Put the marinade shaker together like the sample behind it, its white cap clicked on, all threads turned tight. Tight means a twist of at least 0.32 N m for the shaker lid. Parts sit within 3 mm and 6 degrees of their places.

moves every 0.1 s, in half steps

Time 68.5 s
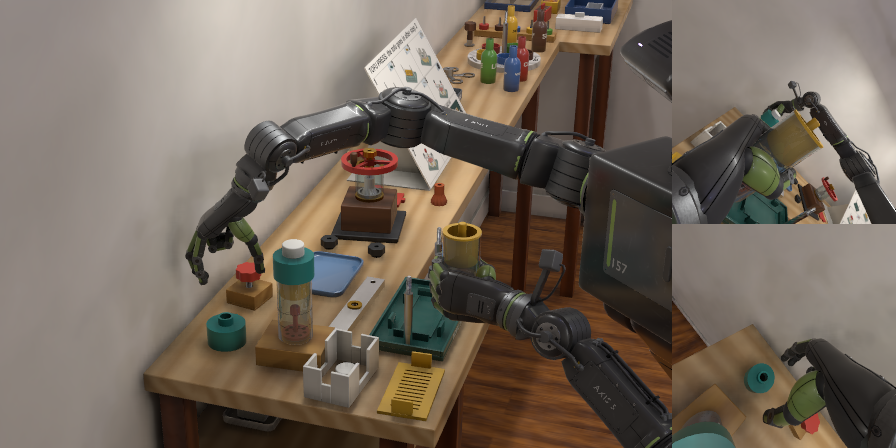C526 R454721653516599500401516500078t515500624i523593625m506593626r490540566l479539560e528671707 L541695621483494598598505517010t514475622i517445622m505455620r487451620l471438608e620734528

R484550486
R493530491
R499514496
R500506498e501496496
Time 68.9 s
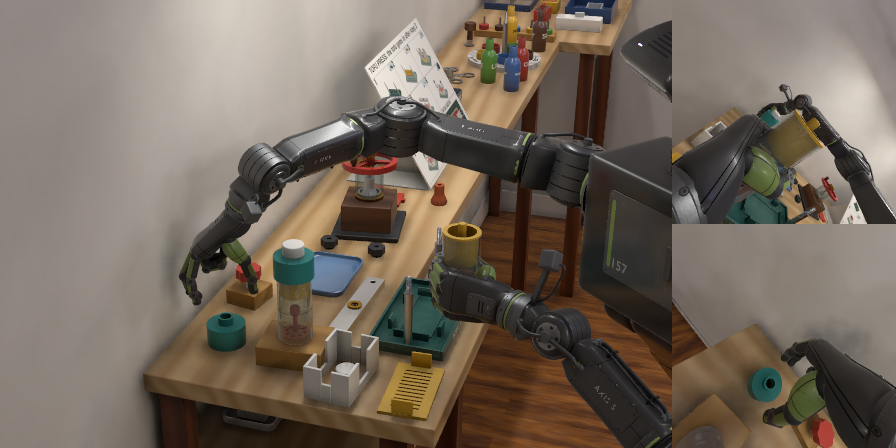C526 R452728652516599500401516500078t515500624i523593625m506593626r490540566l479539560e526674704 L541695621483494598598505517010t514475622i517445622m505455620r487451620l471438608e620734528

Ll499502500
hold
hold
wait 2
R504514499
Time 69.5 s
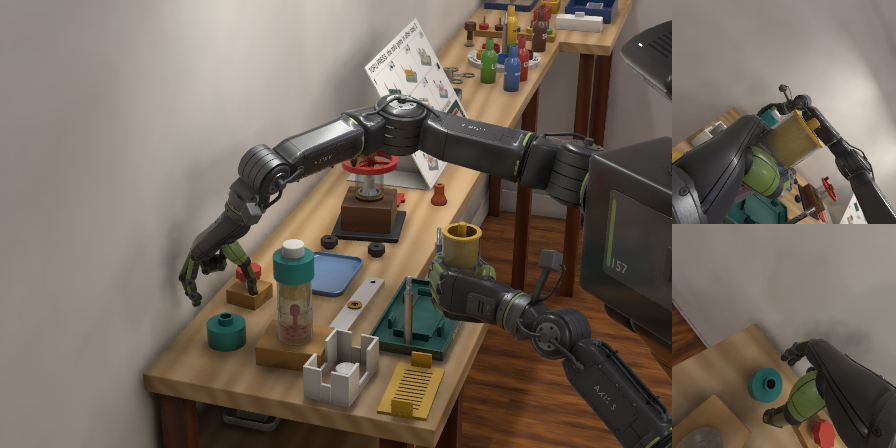C526 R452728652516599500401516500078t515500624i523593625m506593626r490540566l479539560e526673704 L541695621484494598598505517010t514475622i517445622m505455620r487451620l470438608e620734528

R504532501
R504546501
R504550501
R504544499
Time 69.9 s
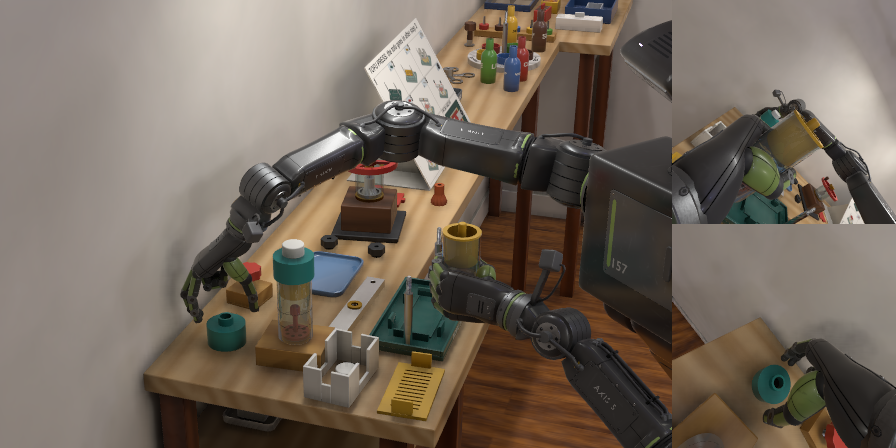C526 R452737652516599500401516500078t515500624i523593625m506593626r490540566l479539560e526677704 L541695621483494598598505517010t514475622i517445622m505455620r487451620l470438608e620734528

R504536501
R502526500
R502518498
R502508498 Lt501466489l500504500
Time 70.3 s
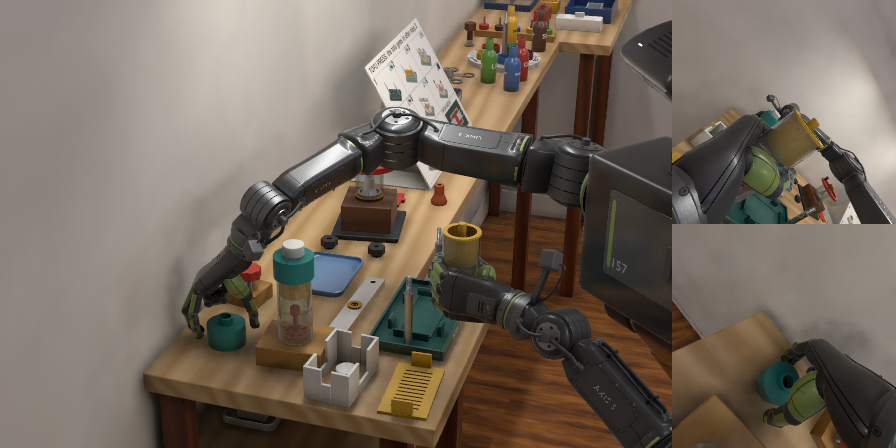C526 R452744652516599500401516500078t515500624i523593625m506593626r490540566l479539560e525680704 L541695621484494598598505517010t514475622i517445622m505455620r487451620l470438608e620734528

hold
hold
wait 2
Rt500505500i500495500m500495500
hold
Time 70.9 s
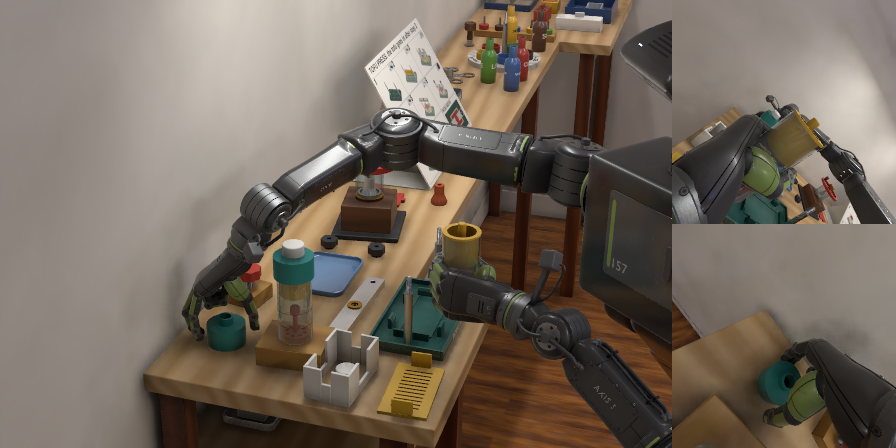C526 R452744652516599500401516500076t515501624i523592625m506592626r490540566l479539560e525680704 L541695621484494598598505517010t514476622i517445622m505455620r487452620l470438609e620734528

Rt500505500m500495500
Rt500505500i500495500m500495500 Ll501505499
Rt500505500m500495500
Rt500504500i500495500m500495500
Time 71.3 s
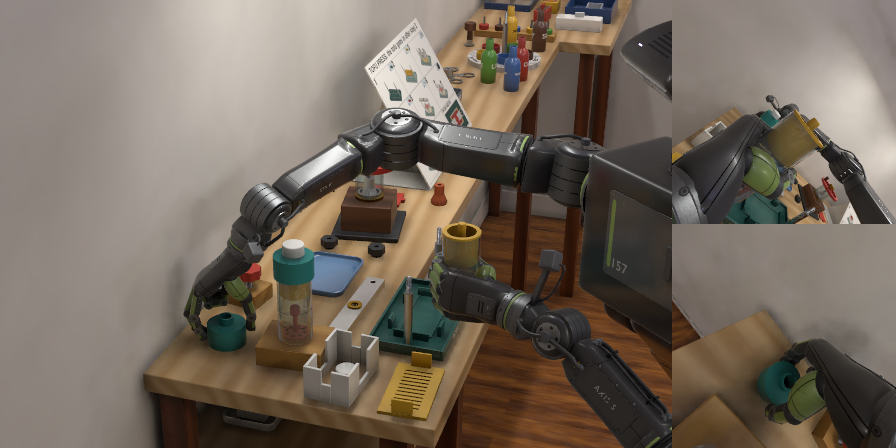C526 R452744652516599500401516500063t515507624i523585625m506585626r490540566l479539560e525680704 L541695621483494598598505517010t514476622i517445622m505455620r487452620l470439608e620734528

Rt500504500i500495500m500495500
Rt500499500i501500500m500500499
Rt500517499i500493500m500493499r500500499l500501499
Rt502535494i499485498m500485496r500500497l500500497
R504494499t504547487i498477496m499477494l501500497
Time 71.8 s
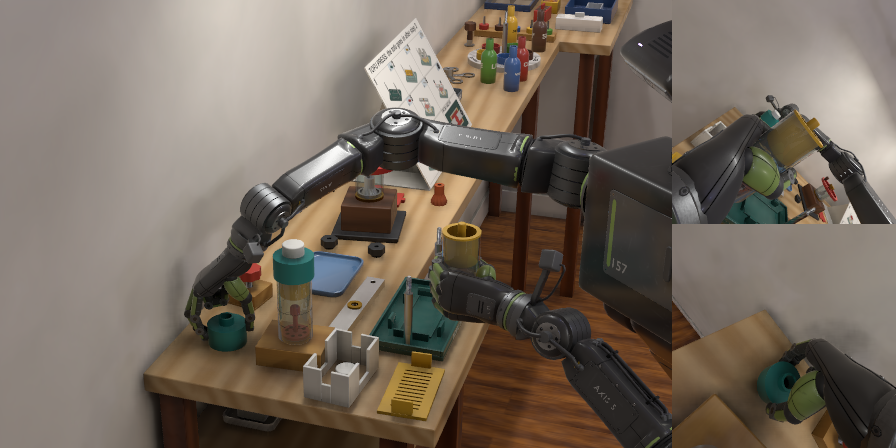C526 R452744652516599500401516500058t515510624i524583626m506583625r490540565l479539559e525680704 L541695621484494598598505517010t514476622i517445622m505455620r487452620l470439608e620734528

R504478499r500500497l501500497
R504458501t504546486i498475495m499474493r500500497l501501497
R513442508500498502500r500500497
R524432518500494502500r500500497l500500498
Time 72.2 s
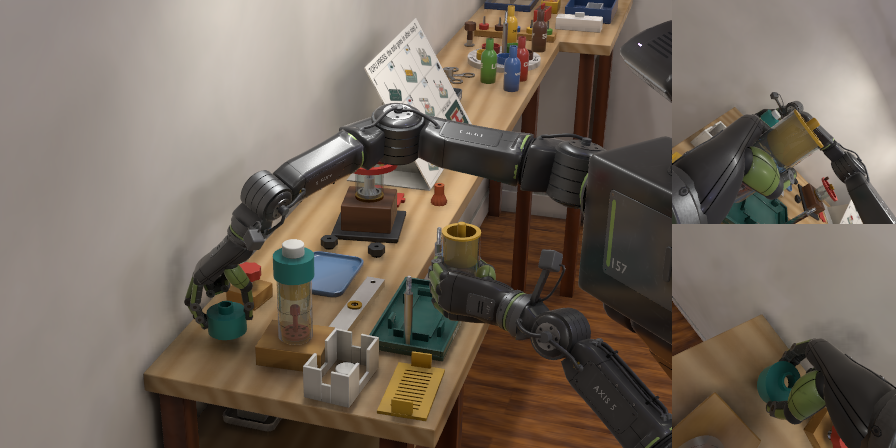C526 R453737652515599500401515500056t516511625i524582625m505583625r490540561l479540555e526677706 L541696621484494598598505517010t514476622i517445622m505455620r487452620l470439608e620734528

R540424530499482504500m500475493r500500497l500500498
R555418536499470504500
R565416538499464506500
R570416535499462506500r499501498l500501499 Lt500465488l502504499
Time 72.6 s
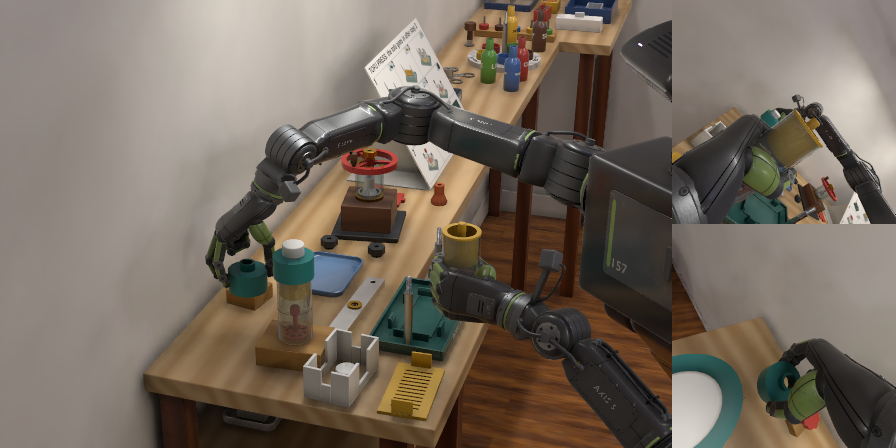C526 R463720660511599502403511481056t516511625i524582625m506583625r491540558l479540553e534674720 L541695621484494598598505517010t514476622i517445622m505455620r487452620l470439608e620734528

R573418527499462506500
R576420521497462504500
R579420516497462504500i497475495m500475493r500502499l500501499
R583420510497462504500
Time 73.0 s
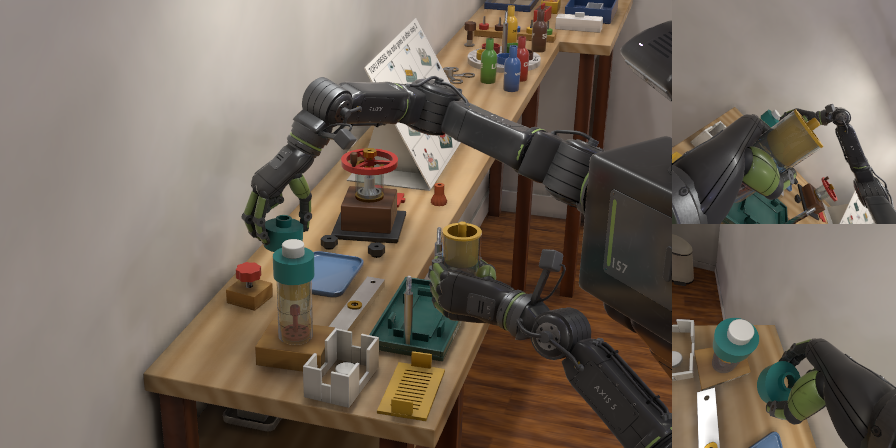C526 R478703665506600502411507454056t516511625i524582625m506583625r490541557l478541552e543675732 L541695621484494598598505517010t514475622i517445622m505455620r487452620l471439608e620734528

R585420500497462504500
R584422494497464504500
R587424485495462503500e516488513
R586428476495462503500
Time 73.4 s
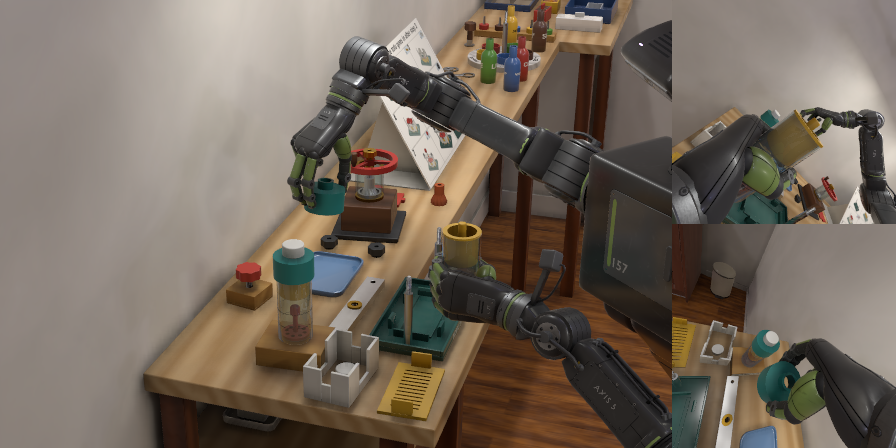C526 R496687664502600501427502432056t516511625i524582625m506583625r490542556l478542551e548675737 L541695621484494598598505517010t514475622i517445622m505455620r487452620l471439608e620734528

R586430468495464503500
R585432460495464503500
R584436452496462501500
R581442445496462501500
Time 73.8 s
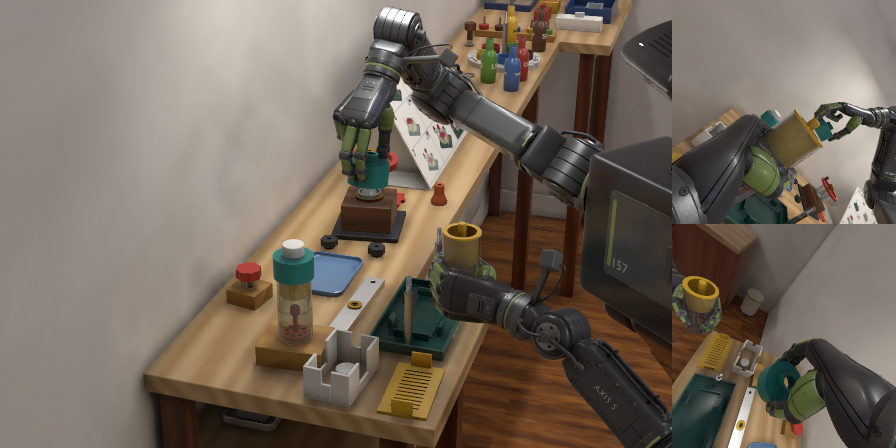C526 R513673656499600498448498414056t516511625i524582625m506583625r490542556l478542551e547670735 L541695621484494598598505517010t514475622i517445622m505455620r487452620l471439608e620734528

R578446439494462501500
R577452432494462501500e484462469
R574458426494464501500 L503498496493500503500
R570464419494464499500e471466449 L501498494489500506500
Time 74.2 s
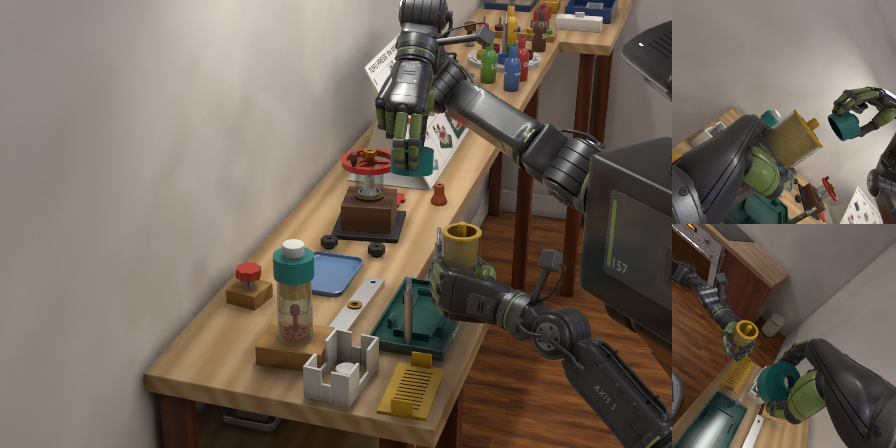C526 R527664644499600494471494405056t516511625i524582625m506583625r490542556l478542551e544662728 L541696621484494598598505517010t514475622i517445622m505455620r487452620l471439608e620733528

R567472415494464499500e457482435 L501498492484500510500l501503500
R562484410494464499500e451494424 L499500492482500510500
R554498411494468499500e456496425 L499498494485500508500
R542510419494476499500e469496437 L503498496489500506500
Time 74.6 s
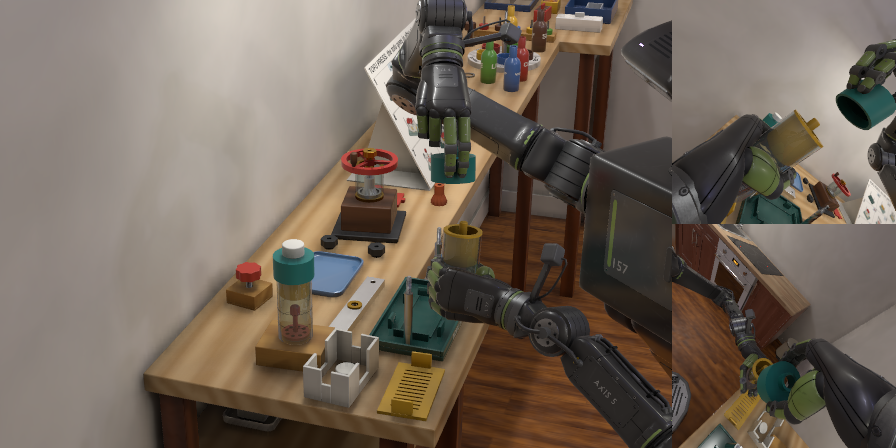C526 R542660622502599489500489401056t516511625i524582625m506583625r490542556l478542551e534658712 L540696619484505598598514516010t514475622i517445622m505455620r487452620l471438609e619727524

R529516444496488499500e482500461 L504496499
R516518472
R508514489
R503508496
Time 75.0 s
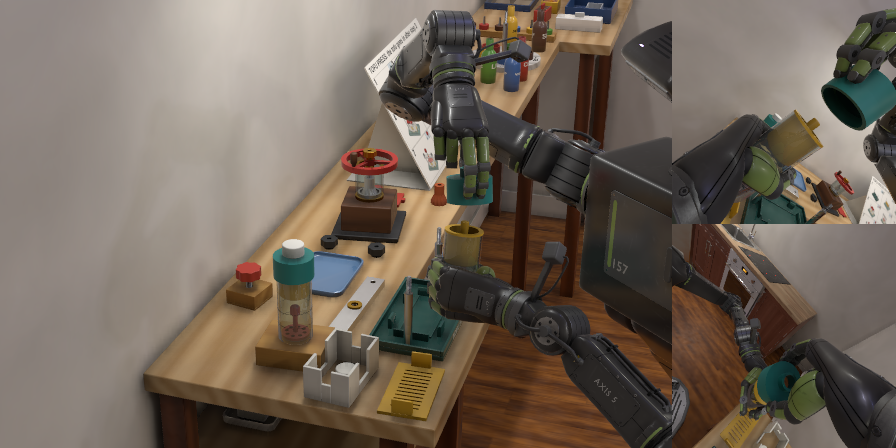C526 R546663614503599488505488401056t516511625i524582625m506583625r490542556l478542551e532659707 L541696619483508598597516515010t514475622i517445622m505455620r487452620l471438609e619726523

hold
R502500498
hold
hold
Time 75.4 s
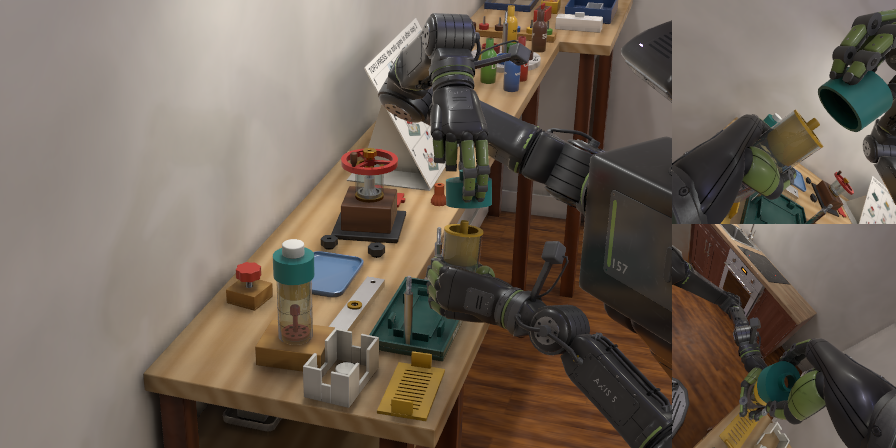C526 R546664614503599488505488401056t516511625i524582625m506583625r490542556l478542551e531659707 L540696619483507598598516515010t514475622i517445622m505455620r487452620l471438609e619726523

hold
R498512500498504498500
R494528501494510497500
R494532501495510495500
